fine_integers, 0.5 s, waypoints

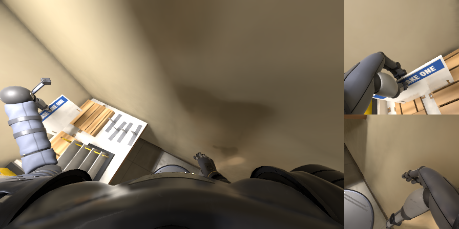R 174 -142 899, -6 11 -99, 100 8 -5, 96, tips 15 -12 123, 21 106 124, 4 106 125, -13 107 122, -28 104 102. L 448 644 1079, 4 7 -100, -42 -90 -8, 0, tips 14 -38 124, 24 -51 125, 7 -52 124, -11 -42 56, -22 -42 51. Base. Camera 117 0 1585, 50 -1 -87, -2 -100 0
17423,-14181,89885,-20560,-22139,-689,9600,1493,-1205,12306,2112,10568,12423,394,10635,12531,-1255,10671,12162,-2815,10438,10222,44848,64351,107885,-29892,6680,-287,0,1448,-3777,12410,2372,-5132,12463,675,-5235,12365,-1054,-4229,5610,-2195,-4163,5125,0,0,0

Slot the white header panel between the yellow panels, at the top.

17399,-14208,89883,-20564,-22140,-704,9600,1492,-1200,12307,2112,10562,12425,393,10631,12533,-1256,10666,12164,-2816,10434,10224,34019,61314,113394,-29790,6207,-279,0,1691,-5794,11581,2188,-4461,12182,575,-4635,12165,-1076,-4256,5573,-2121,-4072,5205,-5,2,-5
